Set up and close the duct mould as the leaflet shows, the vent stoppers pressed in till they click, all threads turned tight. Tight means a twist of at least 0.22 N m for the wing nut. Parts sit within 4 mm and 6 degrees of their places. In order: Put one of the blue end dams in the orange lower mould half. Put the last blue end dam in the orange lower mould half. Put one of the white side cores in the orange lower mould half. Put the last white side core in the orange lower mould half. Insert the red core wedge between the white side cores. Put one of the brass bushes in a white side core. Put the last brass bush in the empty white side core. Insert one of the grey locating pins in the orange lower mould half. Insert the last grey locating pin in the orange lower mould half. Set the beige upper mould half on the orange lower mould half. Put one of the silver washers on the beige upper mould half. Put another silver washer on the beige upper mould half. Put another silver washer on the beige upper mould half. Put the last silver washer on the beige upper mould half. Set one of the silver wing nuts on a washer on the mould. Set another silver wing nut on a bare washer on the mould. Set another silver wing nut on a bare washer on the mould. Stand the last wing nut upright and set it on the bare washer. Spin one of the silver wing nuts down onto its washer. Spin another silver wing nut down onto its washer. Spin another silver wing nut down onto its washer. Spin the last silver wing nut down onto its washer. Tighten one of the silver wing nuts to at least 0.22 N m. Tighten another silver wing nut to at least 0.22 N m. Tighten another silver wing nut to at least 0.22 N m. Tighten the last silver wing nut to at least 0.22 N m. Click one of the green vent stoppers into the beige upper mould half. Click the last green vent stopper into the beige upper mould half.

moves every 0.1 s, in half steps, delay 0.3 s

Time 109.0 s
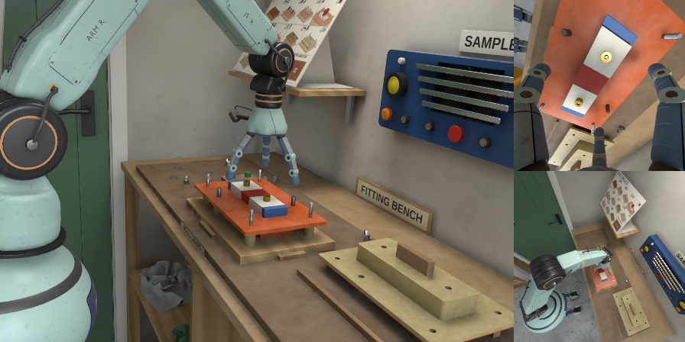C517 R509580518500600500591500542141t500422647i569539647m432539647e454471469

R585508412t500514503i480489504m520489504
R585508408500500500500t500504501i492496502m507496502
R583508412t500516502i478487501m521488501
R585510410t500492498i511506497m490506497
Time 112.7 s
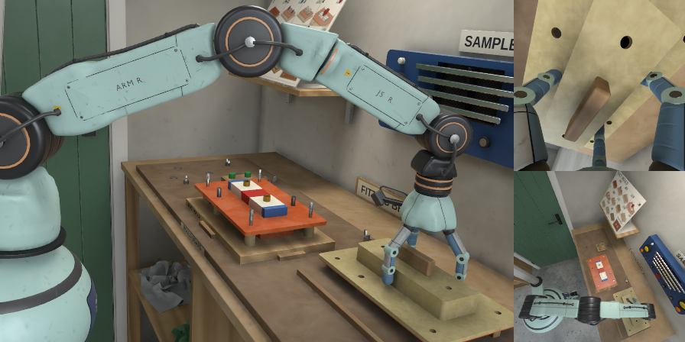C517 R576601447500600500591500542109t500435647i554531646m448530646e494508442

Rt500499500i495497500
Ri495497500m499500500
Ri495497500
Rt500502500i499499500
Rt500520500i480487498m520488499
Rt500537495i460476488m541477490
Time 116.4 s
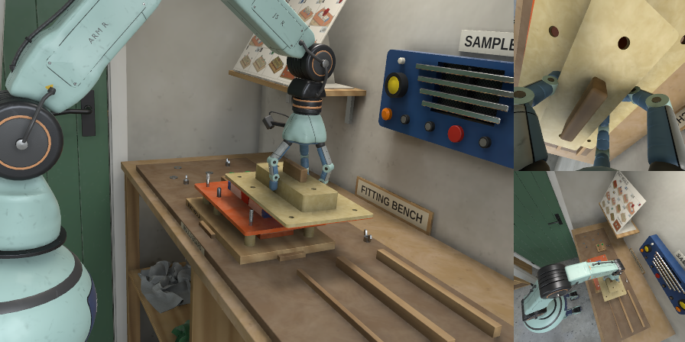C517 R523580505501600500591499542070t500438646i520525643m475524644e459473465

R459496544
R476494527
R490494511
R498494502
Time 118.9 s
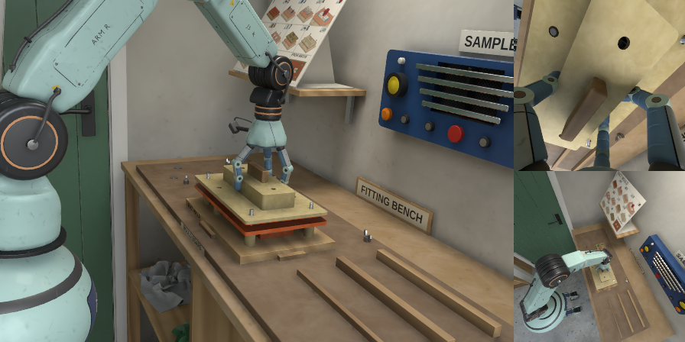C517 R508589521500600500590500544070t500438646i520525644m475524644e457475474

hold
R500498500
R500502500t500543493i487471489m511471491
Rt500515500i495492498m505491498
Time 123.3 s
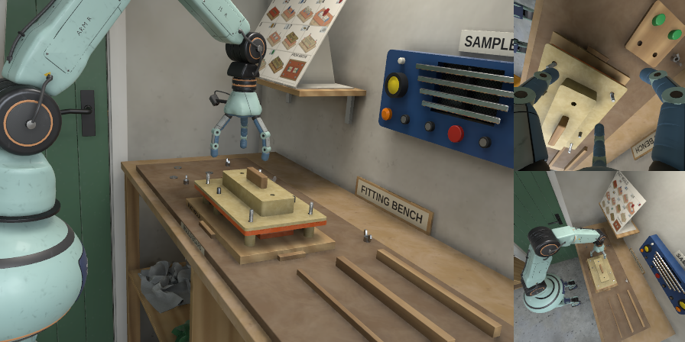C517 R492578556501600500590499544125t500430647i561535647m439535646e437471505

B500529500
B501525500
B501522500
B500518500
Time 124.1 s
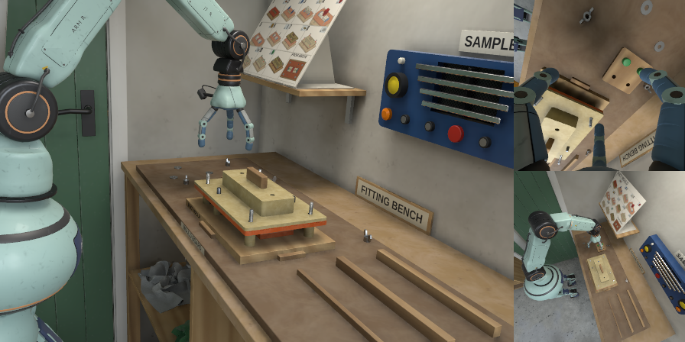C517 R483578577501600500590499544125t500430647i561535647m439535646e428471526

hold
hold
hold
hold
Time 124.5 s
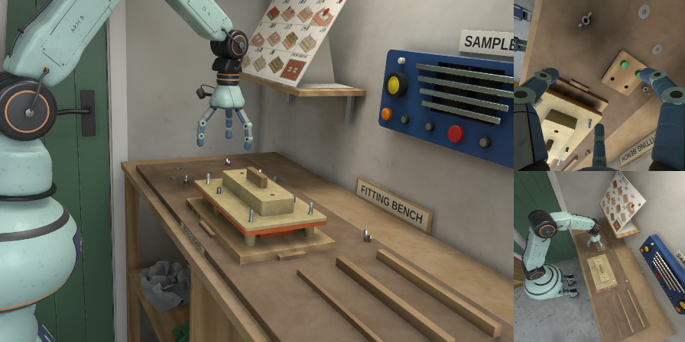C517 R483578577501600500590499544125t500430647i561535647m439535646e428471526

Rt500499500i501501500m499501500
Rt500495501i505502501m496503501
Rt500491500i508504500m492504500
Rt500490500i508505500m492505500
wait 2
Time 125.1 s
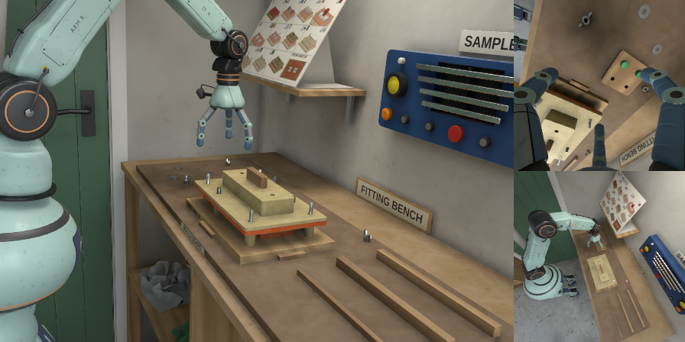C517 R483578577501600500590499544132t500426647i564537647m436537647e428471526

hold
hold
R500498500t500505500i496497500m504497500
R500494500t500512500i490494500m510494500
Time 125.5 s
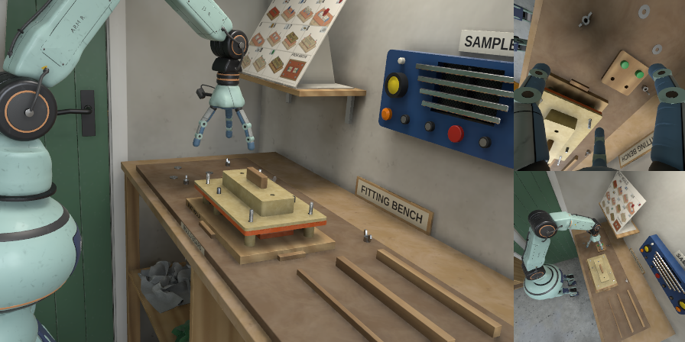C517 R483578577501600500590499544142t500418647i571541647m429541647e428471526

R499492504i490494500m510494500
R497494506t500509499i491495499m509494499
R496500510t500506500i491494500m509494500
R496504514t500506500i490494500m510494500
R493510517t500506500i490494500m511494500
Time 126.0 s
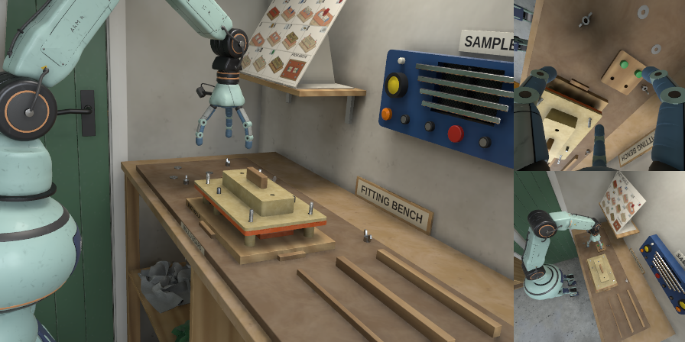C517 R483576578501600500590499544125t500429647i561535647m439535647e428471526

R493512519t500507500i490494500m510494500
R493512521t500507500i490494500m510494500
R492512523t500508500i490494499m510494498
R490514525t500508500i490494495m510494495
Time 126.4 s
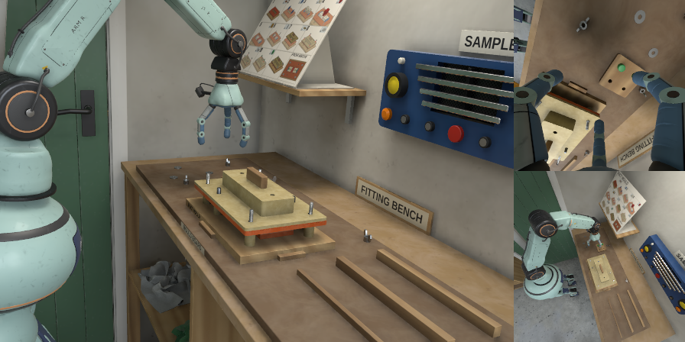C517 R482578581501600500590499544101t500437647i549528647m451528647e428472528

R490516527t500509500i489494491m510494491
R491516529t500509500i488494488m512494488
R491516529t500511496i490494491m510495491
R490514527500502500500t500512492i491495495m509495495
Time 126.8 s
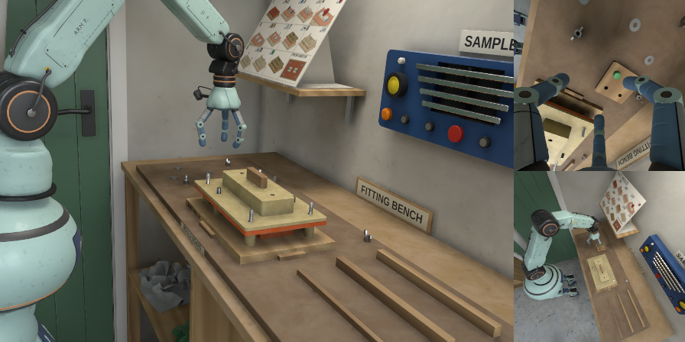C517 R480581586501600500590499544075t500447647i536521644m464520643e429474532

R490516527t500512488i498499498m502499498
R489516529t500511489i496498499m504498499
R492516527t500510493
R490516527t500508498
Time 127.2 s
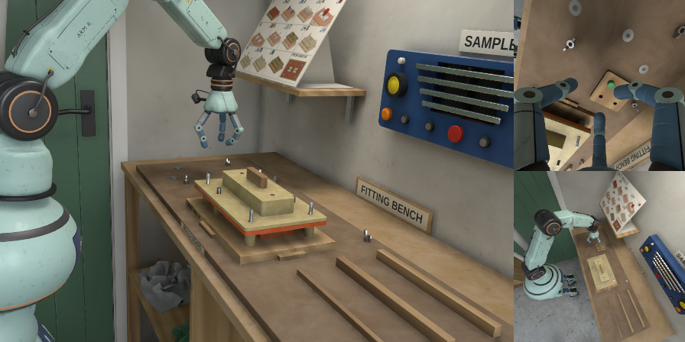C517 R478584592501600500590500543047t500461641i524514633m476514633e429477536

R490514527t500503501i497498499m502498499
R489516529t500502500i489494494m510494494
R491516529t500499499i501500500m500500501
R489516529t500502499i503501501m498501502
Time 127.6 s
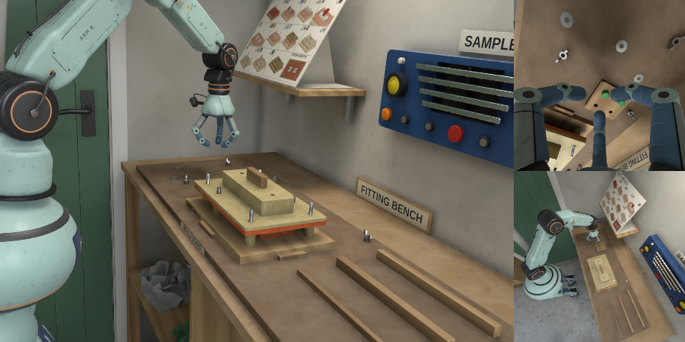C517 R476587598501600500590499543035t500473633i521513633m479513632e429481540

R490516527
R492516527
R490516527i501501501
R490516527
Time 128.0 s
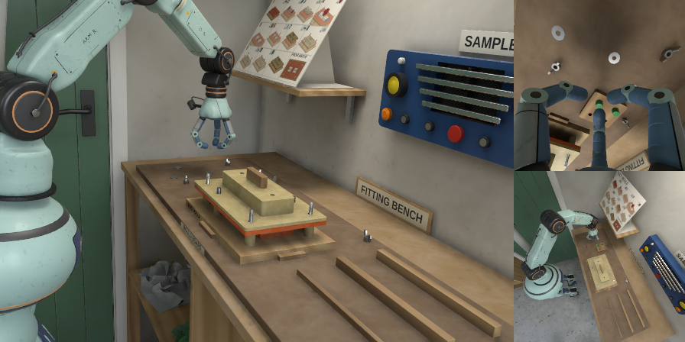C517 R473591604501600500590500543032t500474633i520511632m480511632e430484545

R490516527500502502500
R492516523
R493518519
R494520515
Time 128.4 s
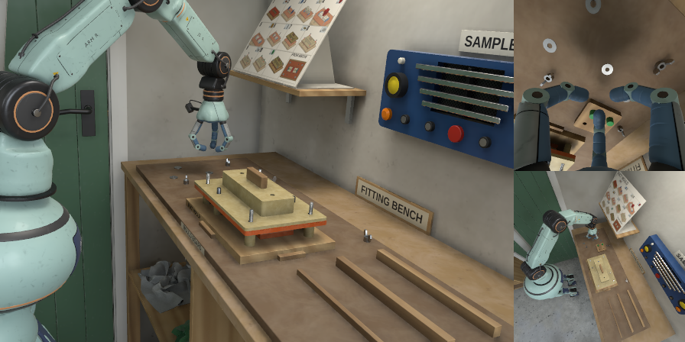C517 R471595610500600500590500543033t500475632i521512633m479512633e430488549

R496520510
R499518506
R500516502
R500514502
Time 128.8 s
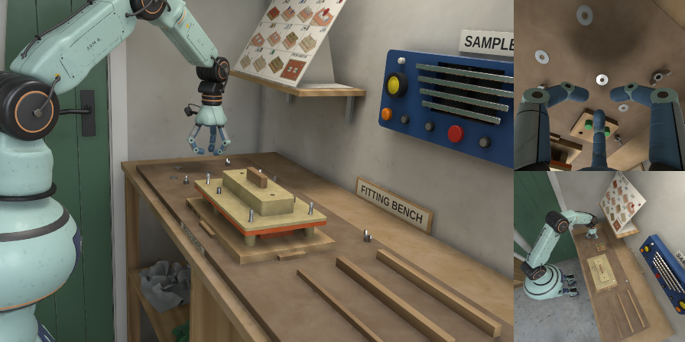C517 R470598614500600499591501542033t500475632i521512633m479512633e430492552

R500512500
R500508500
R500506498
hold
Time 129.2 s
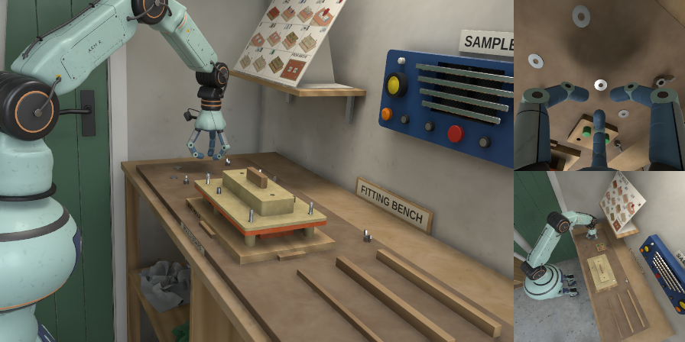C517 R470602615500600500591500542033t500475632i521512633m479512633e431493553

hold
hold
R502514502
R502532502
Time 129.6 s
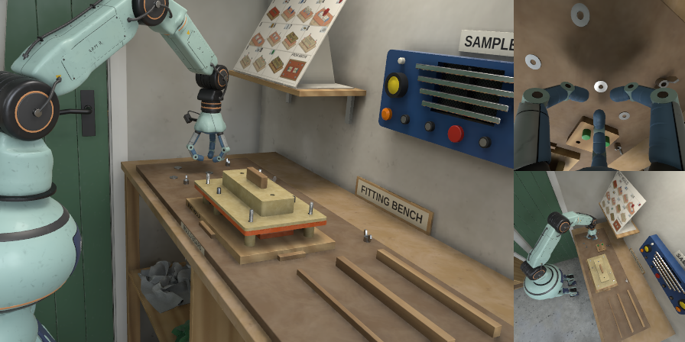C517 R470603615500600500591500542033t500475632i521512633m479512633e431494553

R504544503
R504544503502500498500
R502532500
R500520498
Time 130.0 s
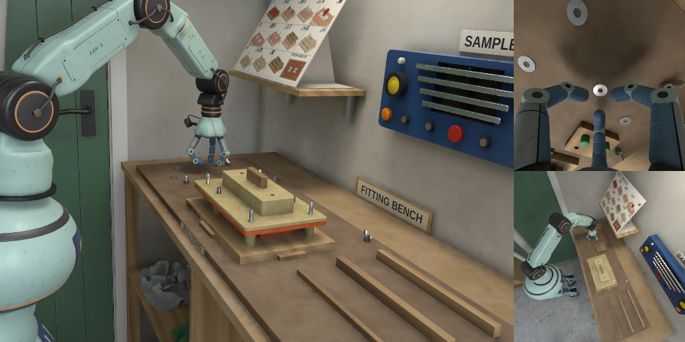C517 R470609615500600499591501542033t500475632i521512633m479512633e432497555

R500510500
hold
Rt500505500i496498500m504498500
hold
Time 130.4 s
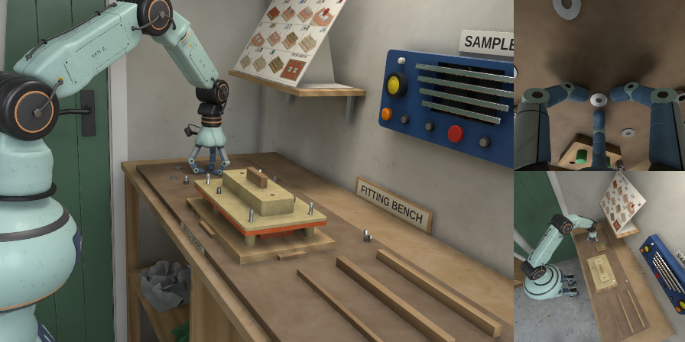C517 R470613615500600501591499542033t500476632i521512632m479512632e433499556

Ri496498500m504498500
Rt500503500i496498500m504498500
Ri496498501m504498501
Rt500503501m504498501
Rt500503501i496498501m504498501
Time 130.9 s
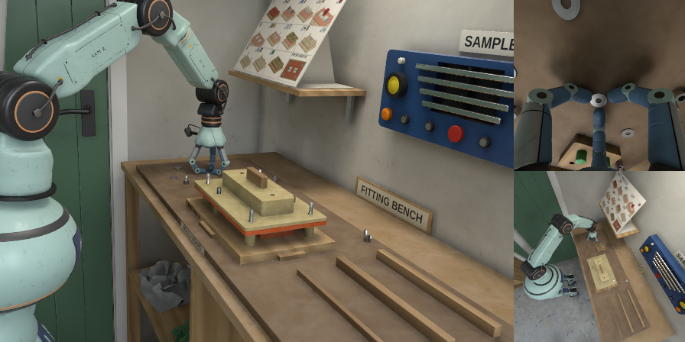C517 R470613615500600501591499542023t500481632i517510632m483509632e433499556

Rt500504500i496498500m504498500
Rt500501499i498499498m502499498
Rt500502497i495497496m505497496
hold
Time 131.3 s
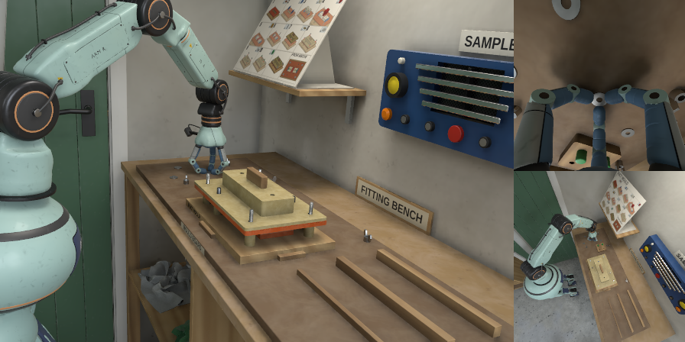C517 R471613615501600501591499542017t500483633i515508633m486508633e433499556

hold
hold
R498492500
R498478498
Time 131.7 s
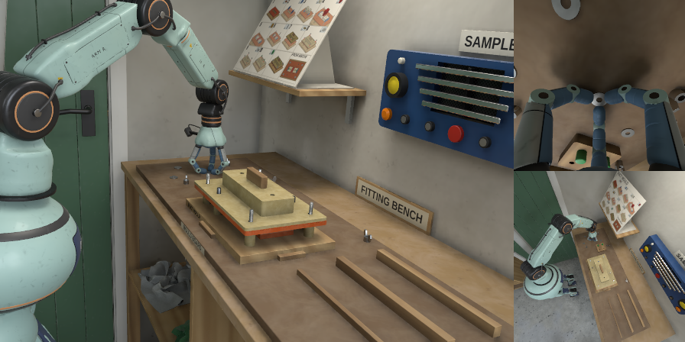C517 R471613615501600501591499542018t500482632i515508632m486508632e433499556

R503456492
R511440480500502500500
R533442446500506500500
R552454415500510502500
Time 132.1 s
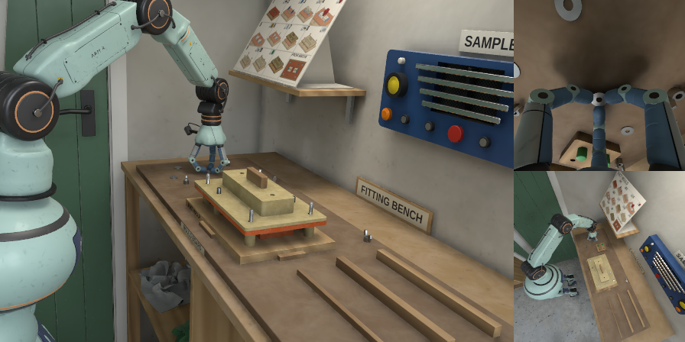C517 R470610615500600501591499542018t500482632i515508632m486508632e432496554

R561462398500512502500
R561464398498514500500
R561464396498514500500
R561464396498512500500
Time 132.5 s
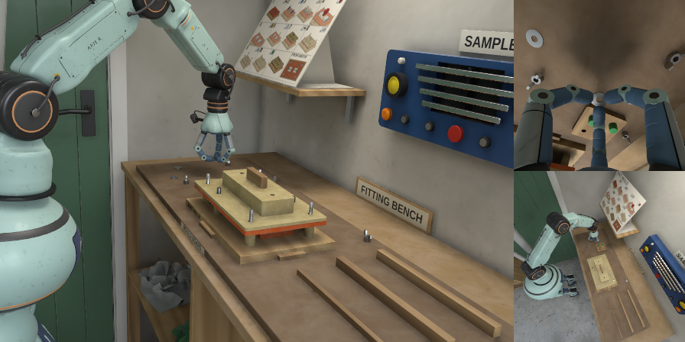C517 R479599601500600501593500537018t500482632i515508632m486508632e434486543

R561466398500512500500
R563466399500514500500
R560464400498514500500
R555468405498512500500
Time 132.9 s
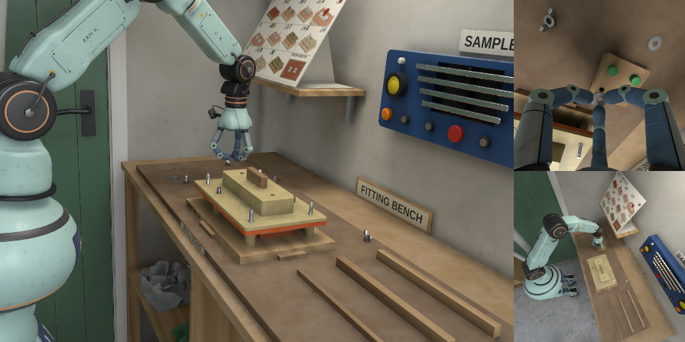C517 R492591579500600501596500528018t500482632i515508632m486508632e437479530

R541476430498508500500
R528484454498506500500
R513492480
R505498495
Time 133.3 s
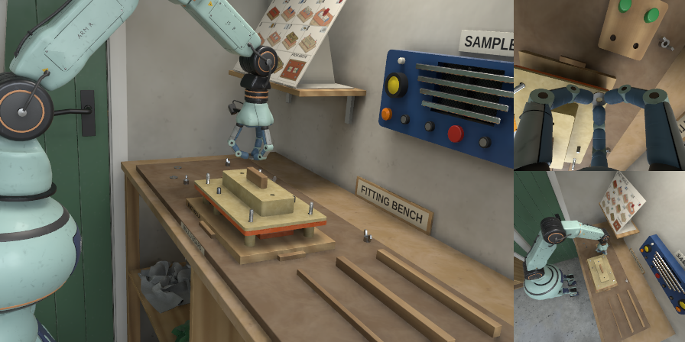C517 R504584558500600501598500519018t500482632i515508632m486508632e440476520

hold
hold
R498512502
R498522502
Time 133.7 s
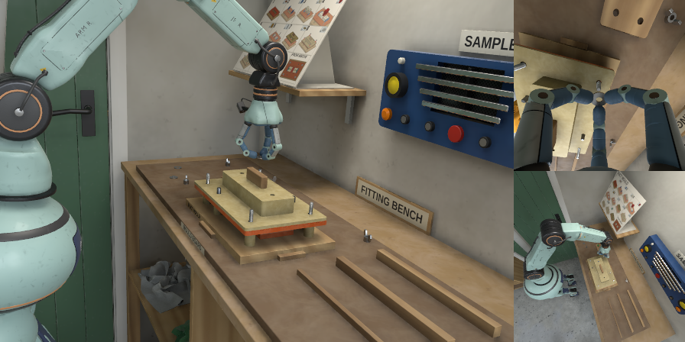C517 R507582554500600500599500517018t500482632i515508632m486508632e440476519

R498526502
R498524502
R500520500
R502514498
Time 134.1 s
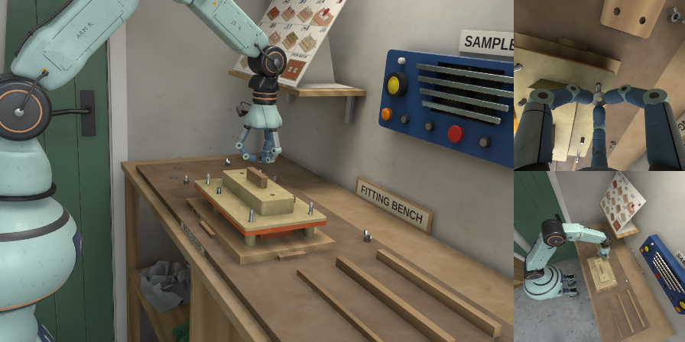C517 R506586554500600500599500517018t500482632i515508632m486508632e441477520

R503510494
R503508494
R500508498
R500508500
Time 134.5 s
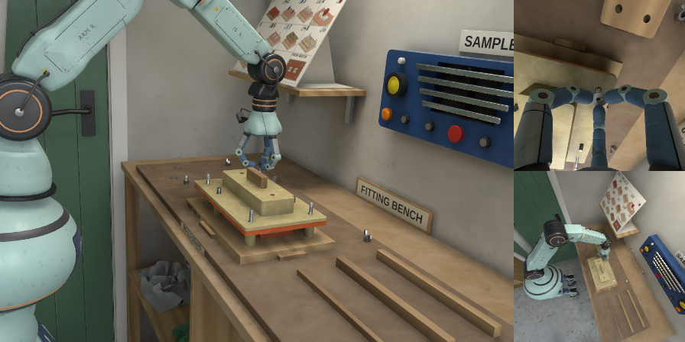C517 R507590553500600500599500517018t500482632i515508632m486508632e443479520

R500514500
R500520500
R500522500
R500518502t500502499i496499498m503498498
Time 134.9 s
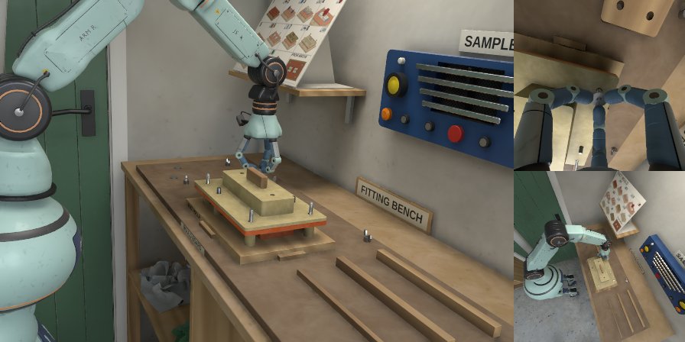C517 R507592553500600500599500517018t500482632i515508632m486508632e443480521

R500512502t500501499i499500499m501499499
Rt500499500i501500500m499501500
Rt500496500i503501500m497502500
Rt500494500i505503500m495503500
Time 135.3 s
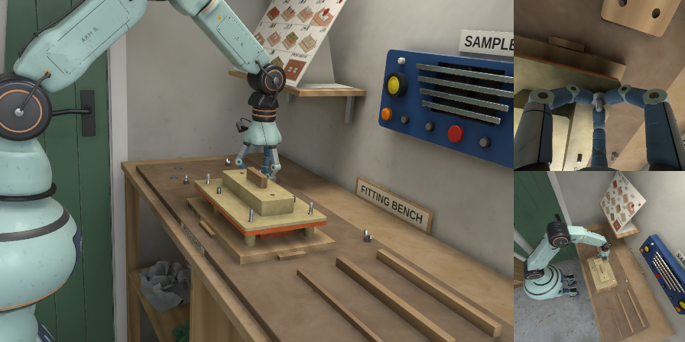C517 R507596553500600500599500517018t500482632i514508632m486507632e445481521

Ri506504500m494504500
Rt500497500
hold
hold
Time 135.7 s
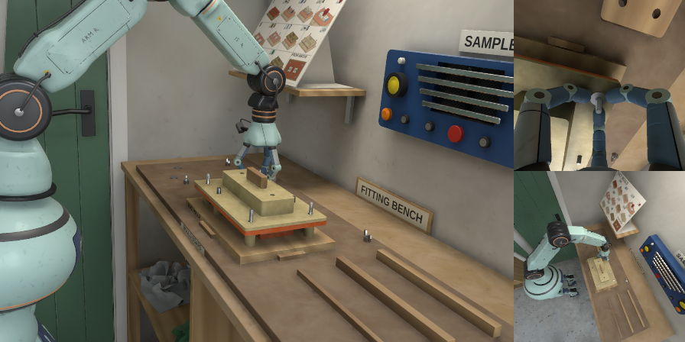C517 R507596553500600500599500517028t500477632i518510632m482510632e445481521

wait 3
R500478500
R499454506500504500500
R492446535500522500500
R483454568500542500500
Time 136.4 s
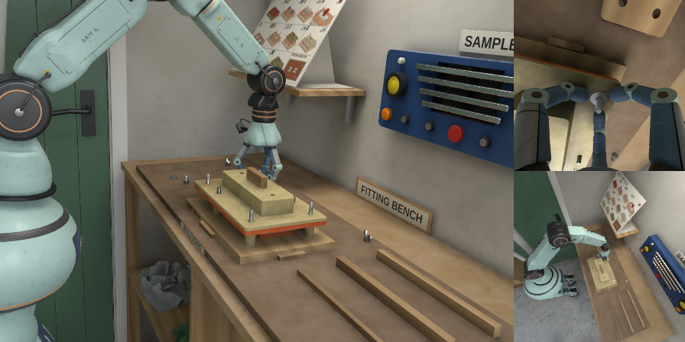C517 R507595553500600500599500517033t500476632i521512632m479512632e444480521

R477486598500558500500
R474516615500568500500
R473534621500572500500
R472536623500576500500
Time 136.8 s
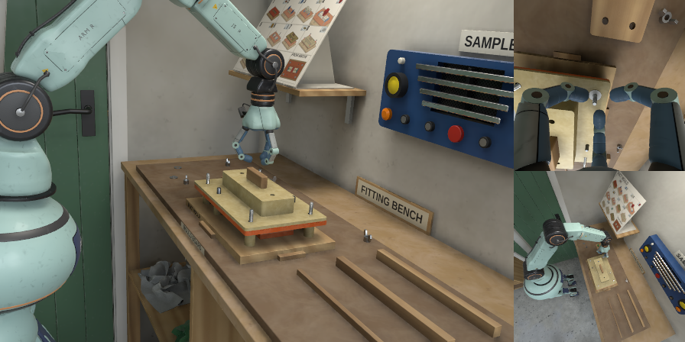C517 R504585563501600500600499495033t500476632i521512632m479512632e441479525

R472534623502576500500
R473534619502574500500
R474532613502570500500
R476532601500562498500
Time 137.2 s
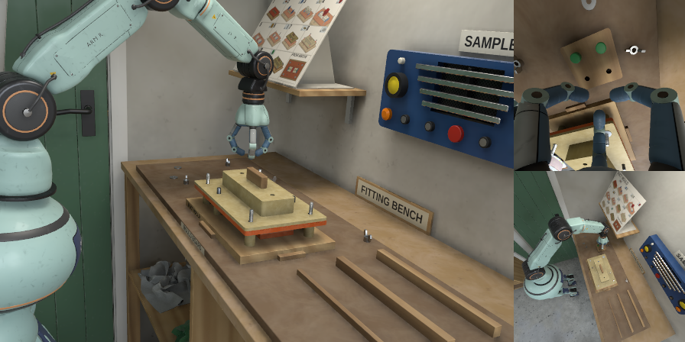C517 R499592590500600499583499444033t500476632i521512632m479512632e442490540

R483536568500542498500
R493536533502520500500
R500522510502508500500
hold
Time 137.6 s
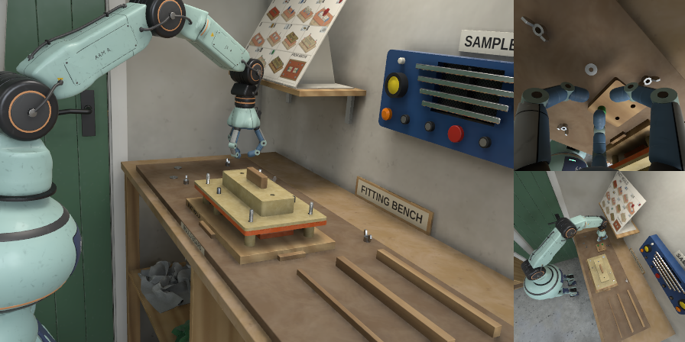C517 R493599613500600499548499412033t500476632i521512632m479512632e441504553

hold
hold
R500516500
R500532500
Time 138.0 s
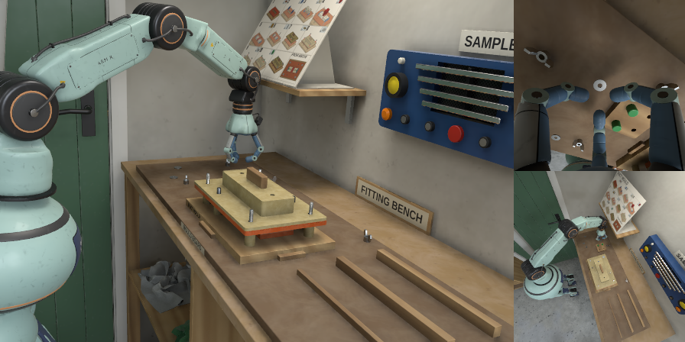C517 R493603615500600500542500409033t500476632i521512632m479512632e442507554

R502544498
R502544500
R502534500
R500522500
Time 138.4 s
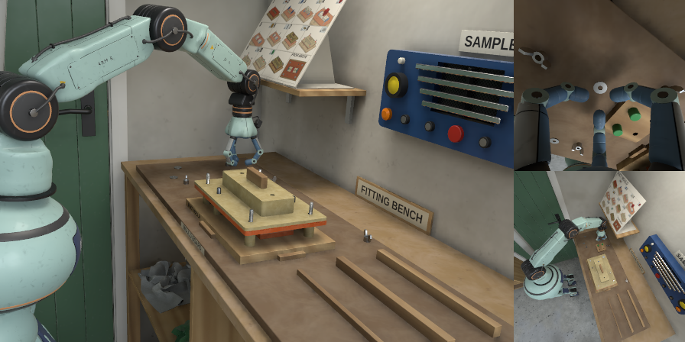C517 R493607615500600500542500409033t500476632i521512632m479512632e442510555

hold
R500504500
R500504500t500500501i500500501
Rt500506501i497498501m504498501
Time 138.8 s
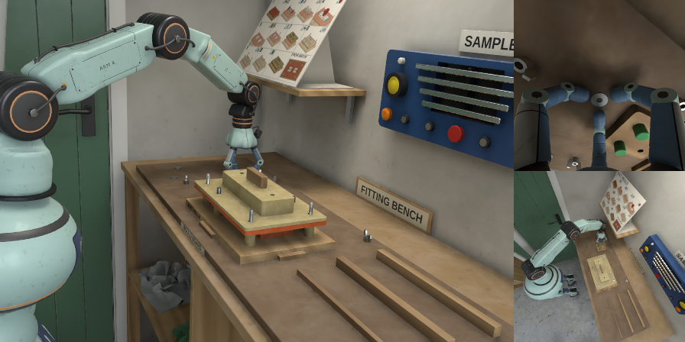C517 R493613615500600500542500409032t500476632i521512632m479512632e443512556

Rt500505501
Ri496498500
Rt500503500i496498500m504497500
Rt500503500i496498500m504497500
Rt500503500i496498500m504497500
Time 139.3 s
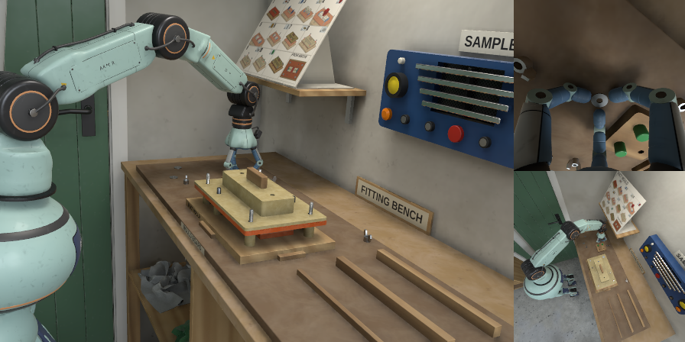C517 R493613615500600500542500409025t500480632i519511632m482510632e443512556

Rt500503500i496498500m504498500
Rt500499500i499500500m501500500
Rt500501499i497498498m503498498
Rt500502498i496498497m505498497
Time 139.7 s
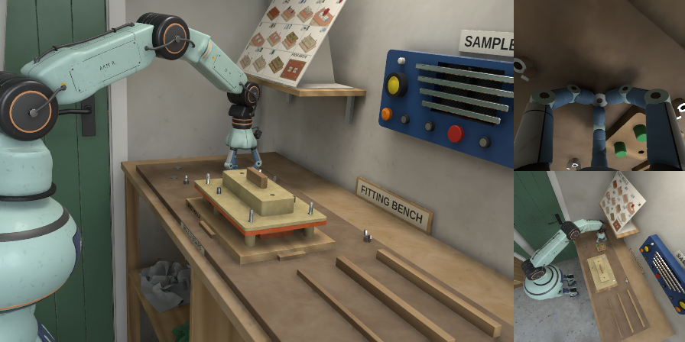C517 R493613615500600500542500409018t500483633i515509633m486508633e443512556

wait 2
R500494500
R500480500
R500458500
R501436496
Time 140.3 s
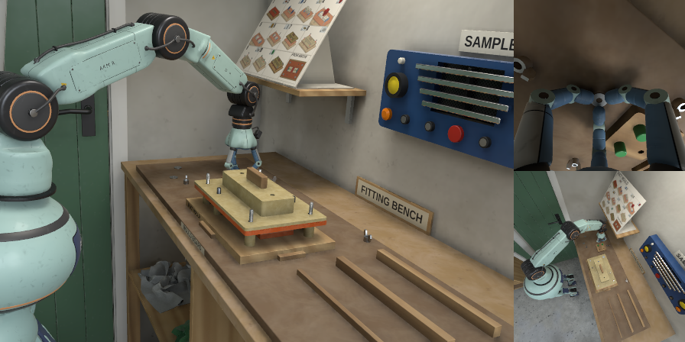C517 R493613615500600500542500409018t500483632i515508632m486508632e443512555

R507414483
R514408464
R523434431
R534466402
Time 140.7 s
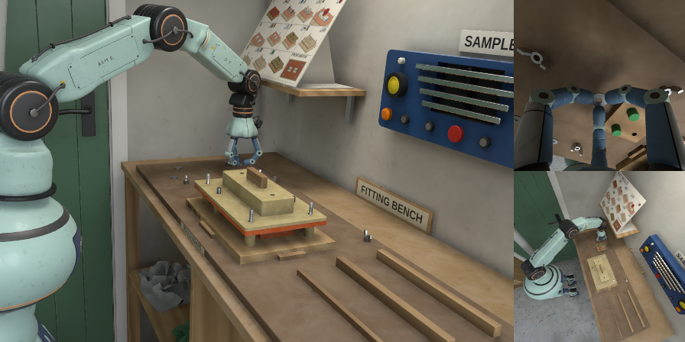C517 R494597613500600500543500410018t500483632i515508632m486508632e441504552

R538486389
R538490385
R538490387
R538490387
